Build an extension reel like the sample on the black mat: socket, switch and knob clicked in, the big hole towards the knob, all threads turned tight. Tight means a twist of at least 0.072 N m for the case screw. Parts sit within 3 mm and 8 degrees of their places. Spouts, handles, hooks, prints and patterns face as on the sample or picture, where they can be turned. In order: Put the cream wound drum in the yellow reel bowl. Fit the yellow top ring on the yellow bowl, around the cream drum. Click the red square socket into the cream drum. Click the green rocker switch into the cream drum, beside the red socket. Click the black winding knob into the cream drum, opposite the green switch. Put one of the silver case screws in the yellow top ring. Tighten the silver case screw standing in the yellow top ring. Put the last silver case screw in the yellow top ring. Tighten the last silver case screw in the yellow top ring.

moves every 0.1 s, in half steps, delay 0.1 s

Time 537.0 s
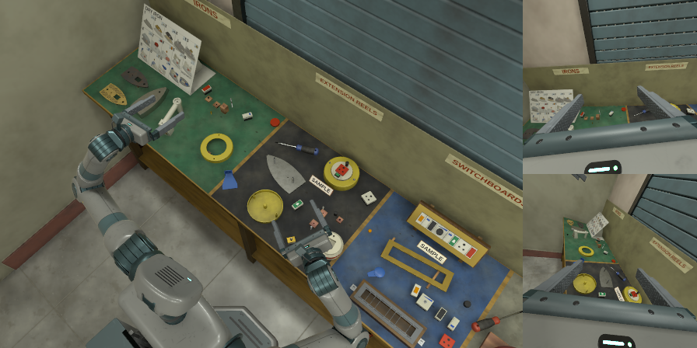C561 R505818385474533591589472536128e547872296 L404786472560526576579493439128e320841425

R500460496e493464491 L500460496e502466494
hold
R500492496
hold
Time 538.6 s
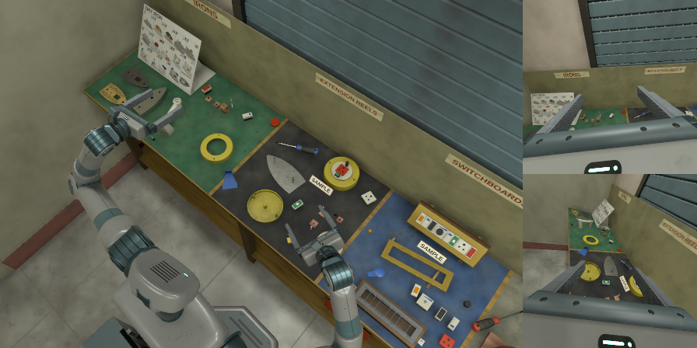C561 R516840386469545584588481543114e542877279 L404781472560526575579493439128e320836424

R555632502478494502500e485520456
R555632502478496502500
R555630502478496502500
R555630502478496502500
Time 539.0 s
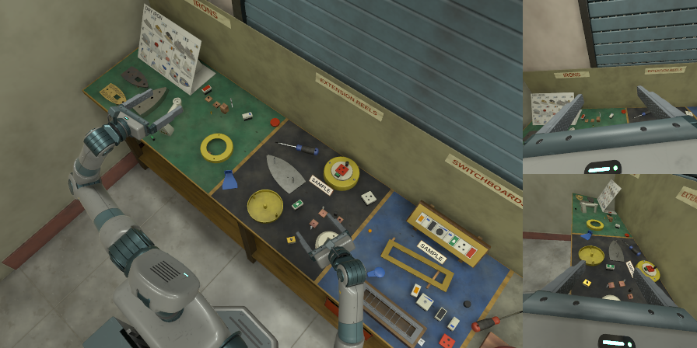C561 R525862387465554576587488548114e540880271 L404781472560526575579493439128e320836424

R557630503478494502500
R555630502478494502500e498504499
R553626502478496502500e497502507
R547614501480496501500e496504511
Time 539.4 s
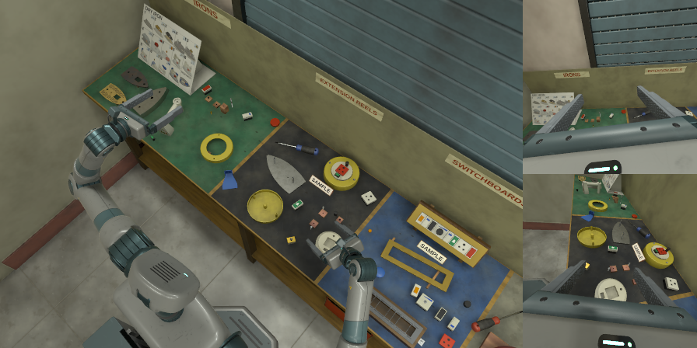C561 R536887389461564566585497552114e540881270 L404781472560526575579493439128e320836424

R539596500485498500500
R526568499490498498500
R516544498
hold
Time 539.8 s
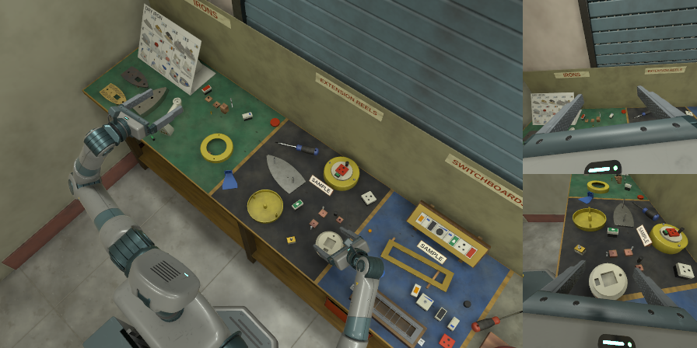C561 R540898389461568562584500554114e539881271 L404781472560526576579493439128e320836424

hold
R501500498
hold
hold
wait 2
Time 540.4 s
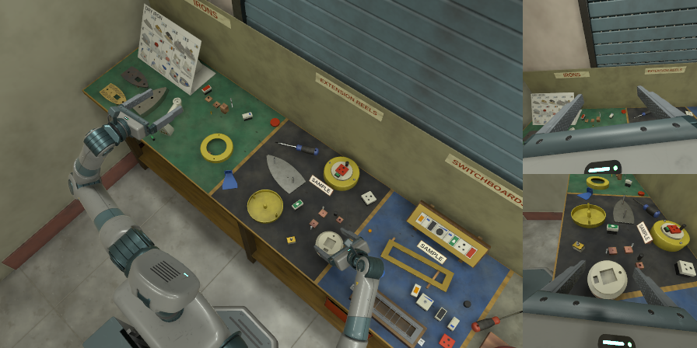C561 R540899389461568562584499554114e539881271 L404781472560526576579493439128e320836424

R500496496
hold
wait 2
R499504497
R499512497
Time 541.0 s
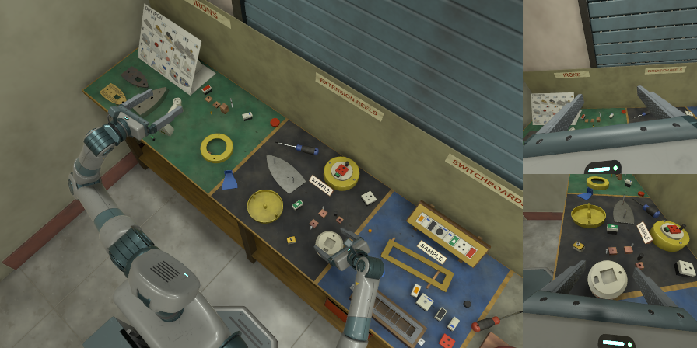C561 R540899389461568562584499554114e539881271 L404781472560526576579493439128e320836424

R499524497499500502500
R499532497
R501530498
R501524498
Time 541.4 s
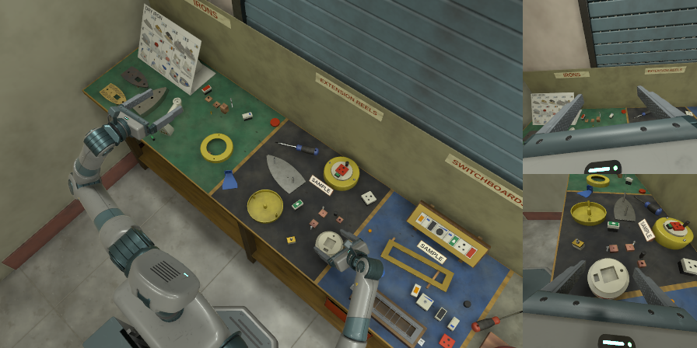C561 R540903389460568562584500554114e538882271 L404781472560526576579493439128e320836424

hold
hold
R499500497
R499500497500500500460
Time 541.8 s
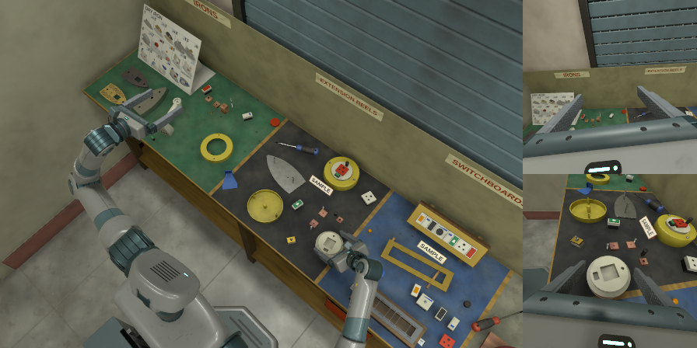C561 R540905389460568562584500554114e537882270 L404781472560526576579493439128e320836424

R499498497500500500460
R501498498500500500460
R499498497500500500490
R499498497500500500490
R501498498500500500490
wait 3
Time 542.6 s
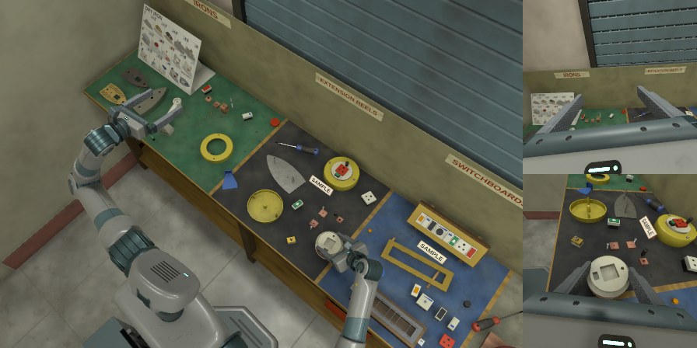C561 R540905389460568562584500554088e537882271 L404781472560526576579493439128e320836424

hold
R499492497 L503510499499502502500
R499486497 L506524500499504504500
R499472497 L513552505495508507500
R501458498 L520578510494512510500
R501444498 L526606515492516514500
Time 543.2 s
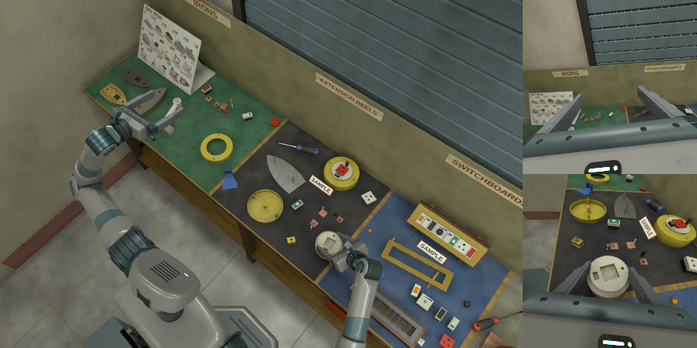C561 R540902389461568562584500554088e539881271 L405788473562529573577494437128e321841422

R498436499e514486514 L531624519492518516460
R486436507 L533634520491518518460
R472440517500502500500 L533636520490520520460e502558458
R447450535500506500500 L533638520490520520463e498548461
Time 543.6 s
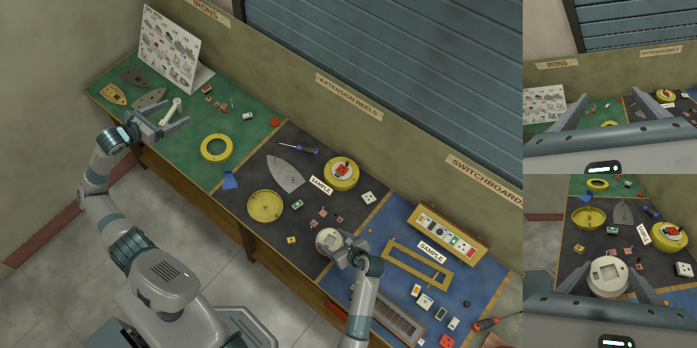C561 R538892390461568562585500553088e541879274 L411810477566539564570498429079e323854416

R427460549500508500500 L531638521490520520500
R409468563502510501500 L531638519492520520500
R401474571502510501500 L531636519494520521500
R395480575502510501500e448520576 L533636520494520521500
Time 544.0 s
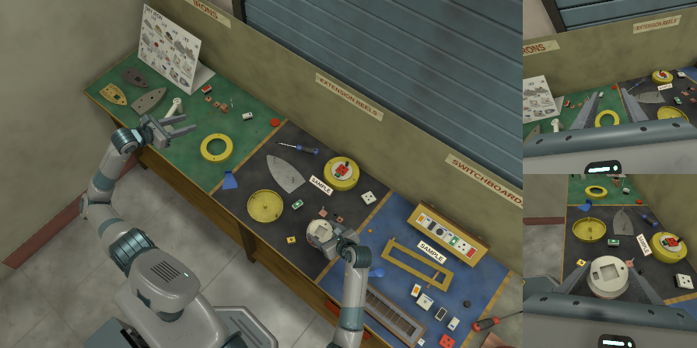C561 R525887400464568564587500549088e537881283 L416833481568550554561502421052e322860410

R393486574502510501500e441520580 L531638521494520521500
R391490575502510501500e434520579 L531636521494520521500
R393496576502512501500e432518579 L529636520495520519500
R393500576502512501500e431516578 L531634521496518520500
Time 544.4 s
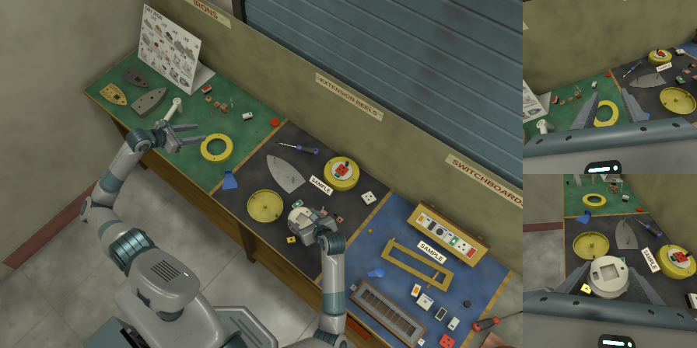C561 R507886413468568566590500543088e526884296 L421856485567560544551505414052e323862408

R393504574502510501500e428514575 L531636521496518520500
R394508572502510501500e422510572 L531634521498520523500
R397514571502510501500 L529634520498520523500
R408520565502510501500 L527632519498520521500
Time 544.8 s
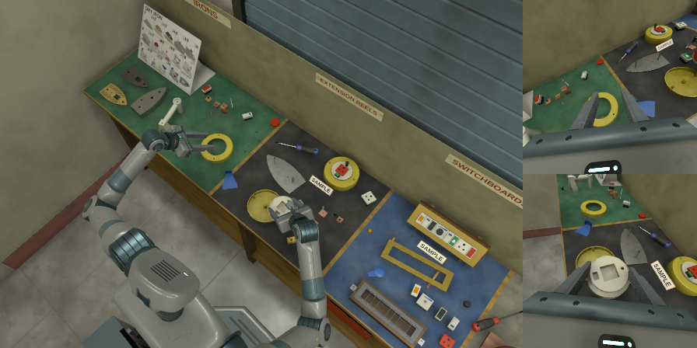C561 R492887424472568568592500538088e514886307 L426877489564568536542508410052e326863411

R421528553500508500500 L525626518499518519500
R445532536500506500500 L520612514500514515500
R463534522 L515594510501510513500
R484526509 L509568504
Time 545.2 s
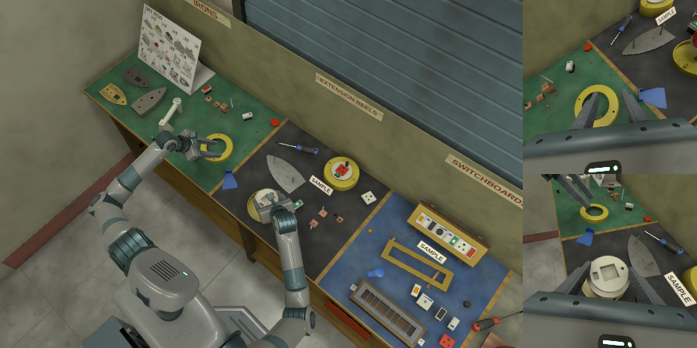C561 R478893433475568569594500534088e505888312 L430900493559575529531512406052e332865413

R493518502 L504542501
R499508497 L501520498
L499508497500500500500
Le509508499
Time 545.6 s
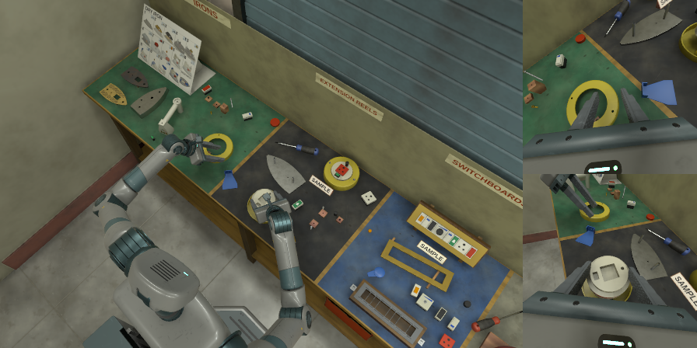C561 R478896434475568569594500534088e504888312 L431905493558576528530513405052e333867413

hold
hold
hold
R500498496
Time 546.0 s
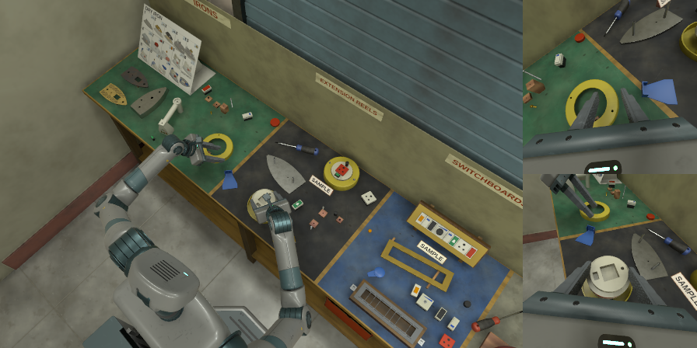C561 R478896434475568569594500534088e504888312 L431906493559576528530512405052e334868413

R500502496
R501504496
R501508496
R501510498
R499512497
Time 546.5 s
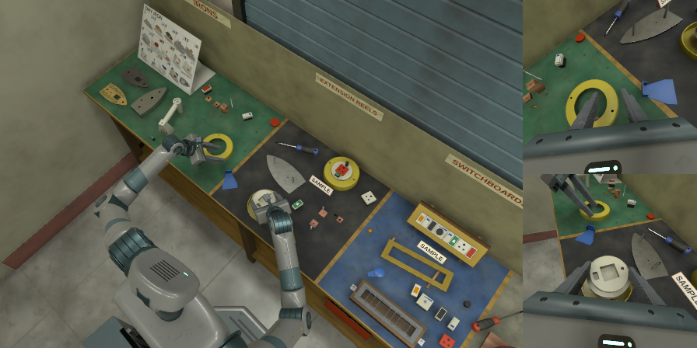C561 R478897434475568569594500534088e504889311 L431906493559576528530512405052e334868413

R499510497
R501510496
R501510496
R501510496
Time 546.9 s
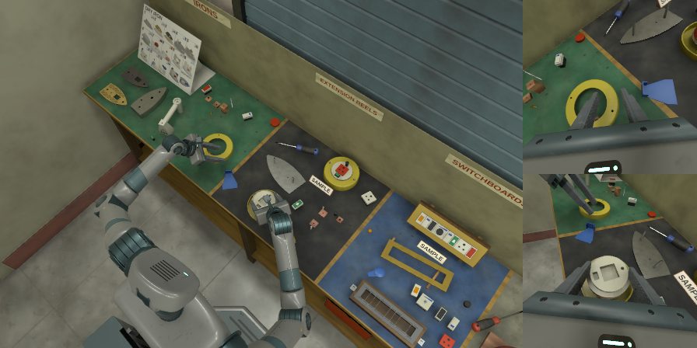C561 R478900434475568569594500534088e503890310 L431906493559576528530512405052e334868412

R499510497
R499512497
R499512497
R501512498
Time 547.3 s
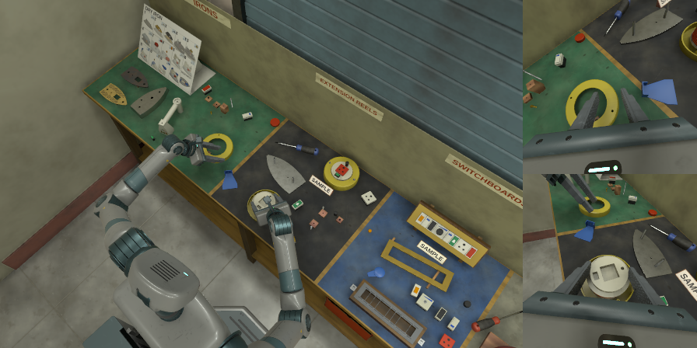C561 R478902434475568569594500534088e503890309 L431906493559576528530512405052e334868412

R501510496
R500510496
R500508496
hold
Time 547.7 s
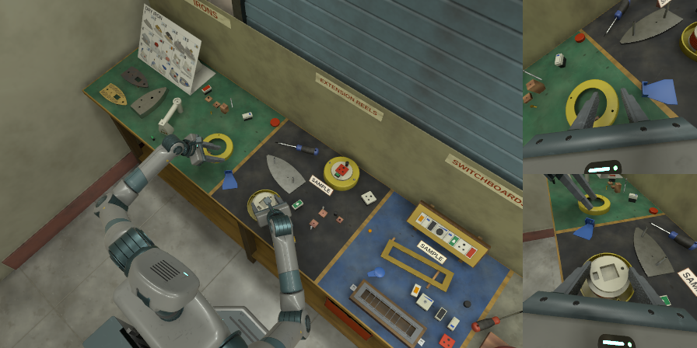C561 R478904434475568569594500534088e503891308 L431906493559576528530512405052e334868413

hold
hold
R501498498
hold
hold
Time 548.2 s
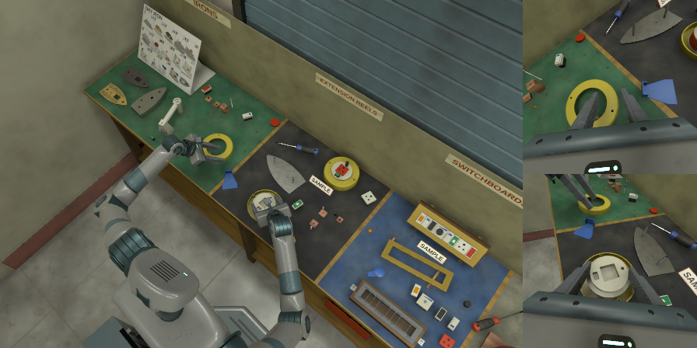C561 R478904434475568569594500534088e503891309 L431906493559576528530512405052e334868413

hold
R499498497500500500514
hold
hold
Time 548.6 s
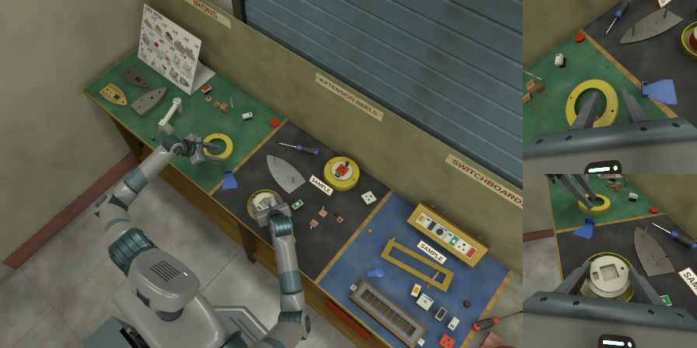C561 R478904434475568569594500534102e503891309 L431906493559576528530512405052e334868413

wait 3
R501494498 L501502498
R501490498 L501508496
R499476497 L501516496
R499466497 L501522496
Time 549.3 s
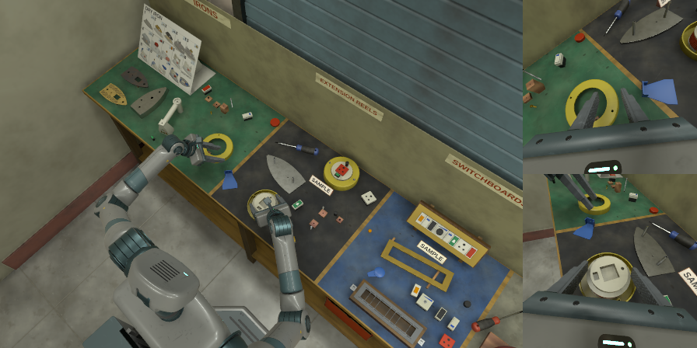C561 R478903434475568569594500534102e503890309 L431907493559576528530512405052e334868412

R499456497 L501520496
R501456498 L501516498
R501462496
R501472496
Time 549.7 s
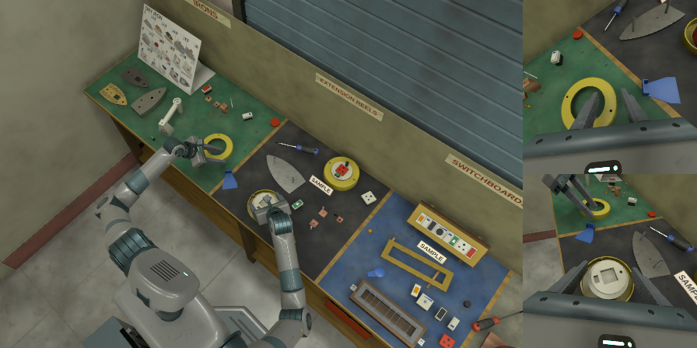C561 R478897434475568569594500534102e504888311 L431911493559576528530512405052e335870411

hold
R501492498
hold
L500496496500500500460
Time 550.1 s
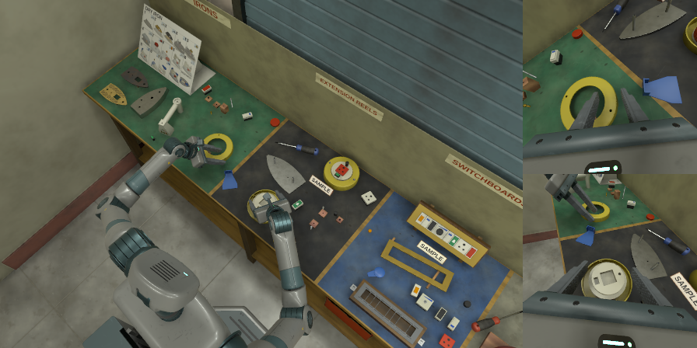C561 R478895434475568569594500534102e505888312 L431911493559576528530512405052e335870411

L500496496500500500460
L500496496500500500462
hold
hold
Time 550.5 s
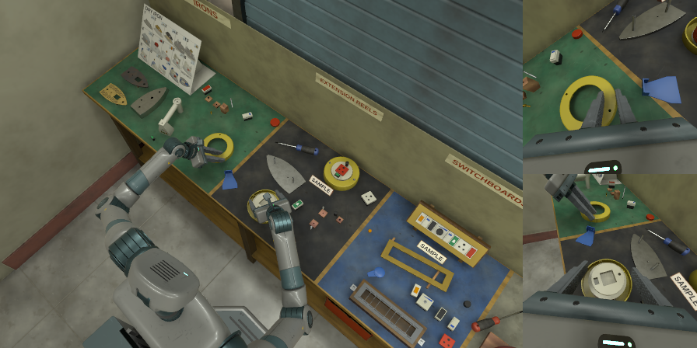C561 R478895434475568569594500534102e505888312 L431910493559576528530512405027e335870411

hold
hold
hold
L500496496
L500494496
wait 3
R508496490500502500500 L499492497
R519494479500504500500 L499484497
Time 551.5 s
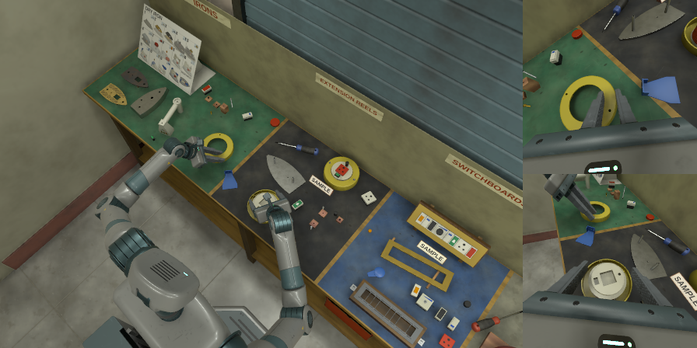C561 R478895433475568569594500533102e505888312 L431910493559576528530512405027e334869411

R541492460500508500500 L499468497
R561490444500512500500 L501454496
R582490427498516499500e532514442 L501440496
R596490413498518499500e536514430 L501432496
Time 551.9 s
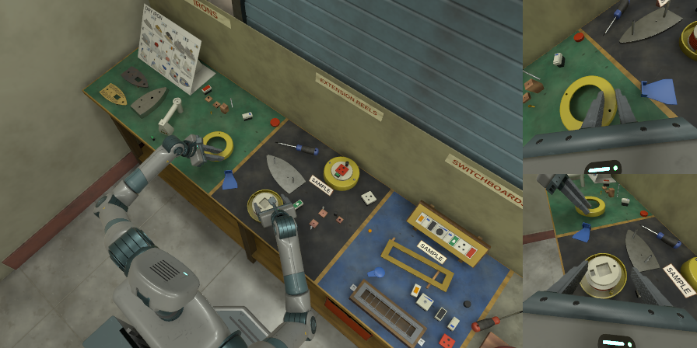C561 R489894425480568570596501526102e509890305 L431903492558576528530512405027e333867413

R605488408498518499500e540512426 L506430491500498500500
R608488405498520499460 L516432481500492500500
R608490405498520499460 L534440464498484499500
R608490405496520499472 L554450446499476497500e534526501
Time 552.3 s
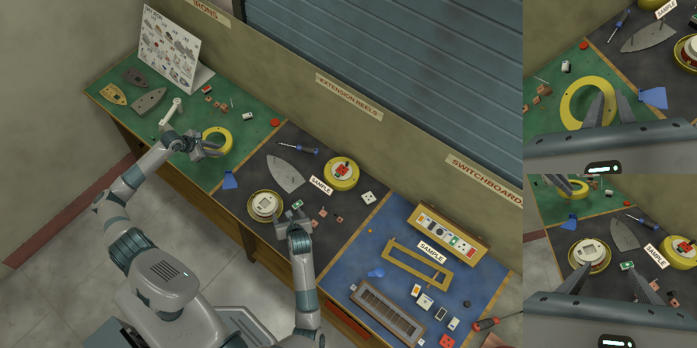C561 R505892411488569571599500517062e516892292 L433893490557576530533512406027e333864416

R606492404496520499500 L572464425496468499500e556546494
R608492405496520499500 L584472413496462499500e581562491
R608494405498520499500 L591476407497460497500
R608494405497520501500 L594480404497458497500
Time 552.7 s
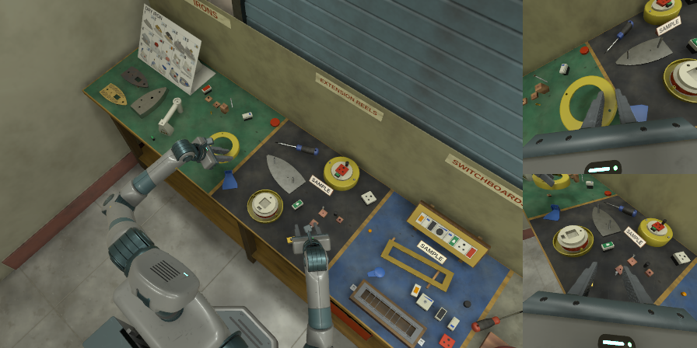C561 R523891396496570571600500506059e523891278 L446888478551576540551510415027e344873414

R609496403497520501500e531490416 L595484402497458497500
R606494406497520501500 L592488403497458497500e637556490
R596498413498518499500 L585492411497460497500e620532502
R587498422498516499500 L575496420497464497500e598508519
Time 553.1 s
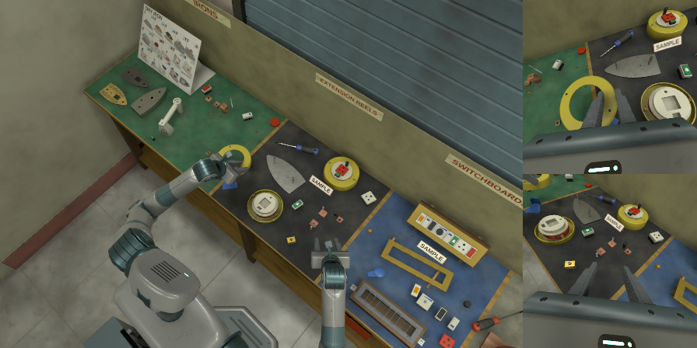C561 R541890381503571570600501494059e528889264 L462887462541576550570508429027e365882413

R577500429498516499500 L567498428497468497500e571468554
R573498434498514499500 L561502432497472497500e557432585
R570498437498514499500 L558504435497474497500e559408601
R571500435498514499500 L558508435497472497500e575408592
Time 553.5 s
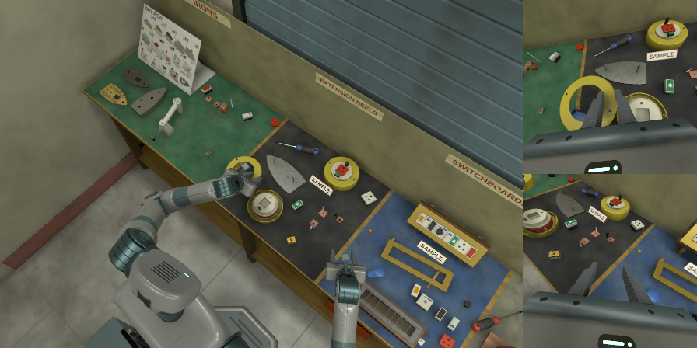C561 R553891370509572569599501486059e531887253 L473887451533576556582506443027e376875424

R581502426498516499500 L566514425497468497500e611418572
R593502416497518501500 L573516417497464497500e643436546
R597502411497518501500 L574520415497464497500e652454519
R597502411497518501500 L568524421497468497500e640454510
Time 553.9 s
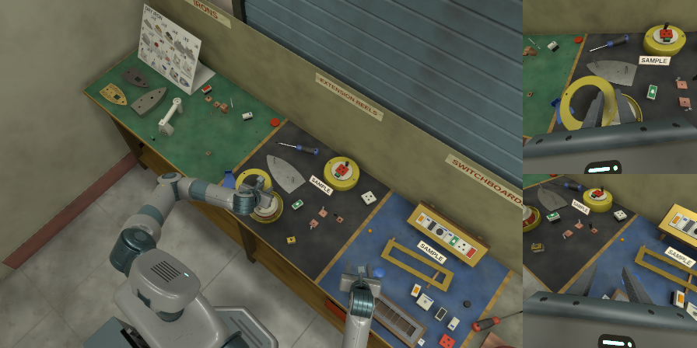C561 R570891356516573566597501476059e534884242 L487890437522576561593503462027e397863433

R597504411498518499500 L553530437496474499500e615450509
R600504410498520499500 L537536454498480499500e583458507
R601506407498520499500 L521534474498488499500e550472505
R604506405498522499500 L510530487e525482503
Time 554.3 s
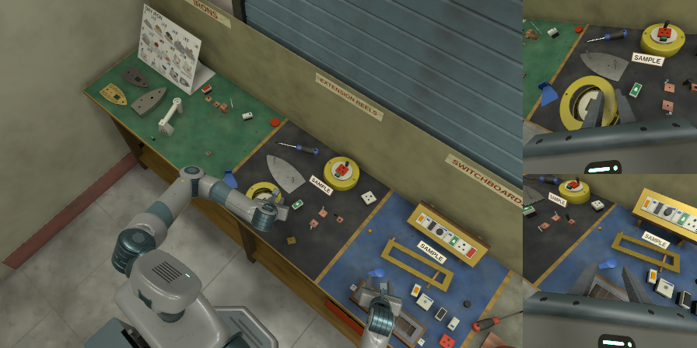C561 R585892343522573564594501467059e535879232 L493895430516576563596503473027e413857434

R605508404496522500500 L501518496e507488505
R605508404496522500500
R604508405496520500500
R605510404498520499500
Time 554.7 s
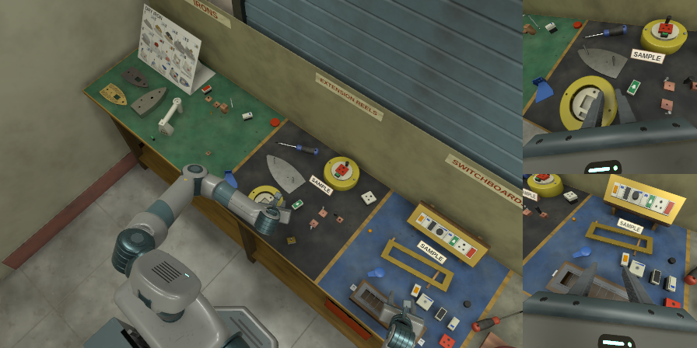C561 R603894327529575560590501455059e536874223 L494898429516576563596502473027e414855435

R604510405498520499500
R605512404497522501500e510480480
R604512405497522501500
R603514407497522501500
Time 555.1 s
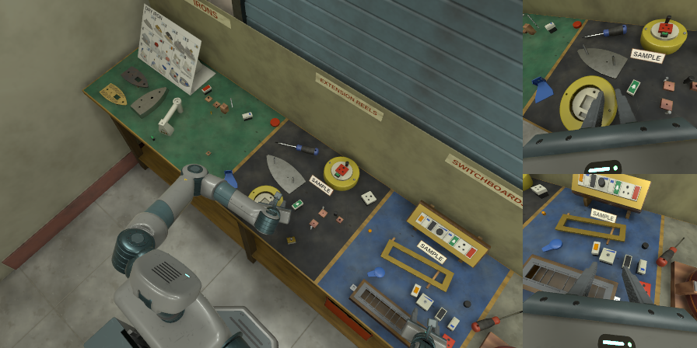C561 R623897310536576555583501444059e538870219 L494898429516576563596502473027e414855435

R591520416498518499500
R579524426498516499500
R555532447498512499500
R533536466
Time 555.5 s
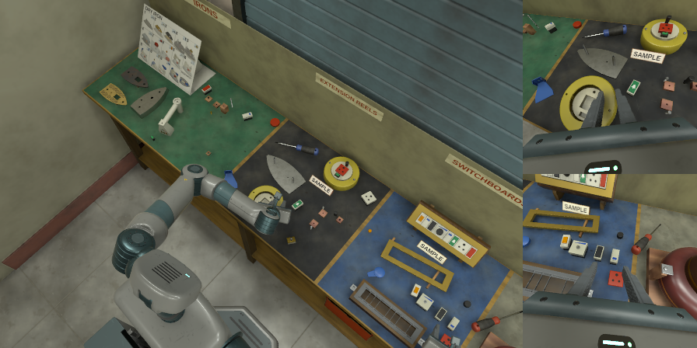C561 R636902298540576551578501437059e540867217 L494898429516576563596502473027e413855435

R516532482
R505526493498502499500
hold
R498506499
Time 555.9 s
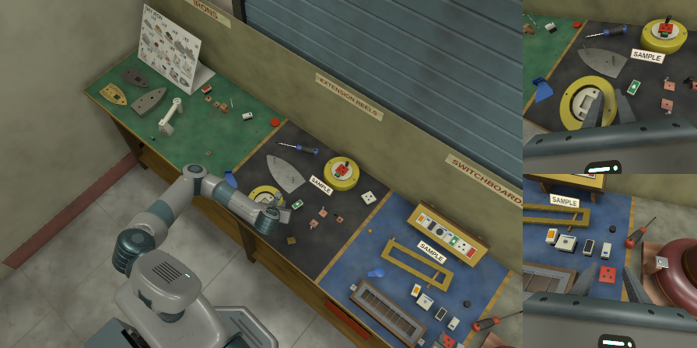C561 R638906297540577550577501437059e540868218 L494898429516576563596502473027e413855435

Re499508508
hold
hold
hold
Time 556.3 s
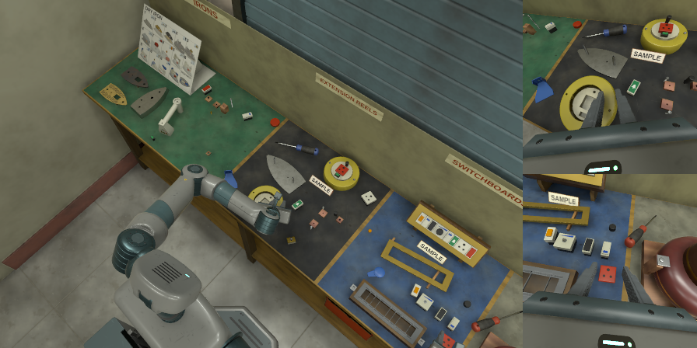C561 R638906297541577550577500436059e539869218 L494898429516576563596502473027e413856435

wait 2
R495496502 L496500500
L495500502
R495496502
hold
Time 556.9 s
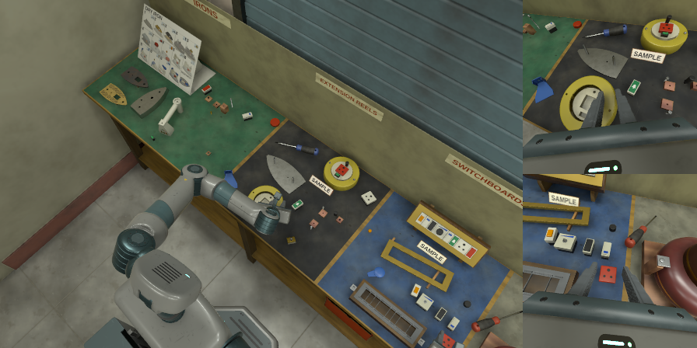C561 R638906297541577550577500436059e539869219 L493898429516576563596502473027e413856435

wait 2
L498500499
L496504499e502488505
L496506499e503482510
L496508500500502500500e502478512
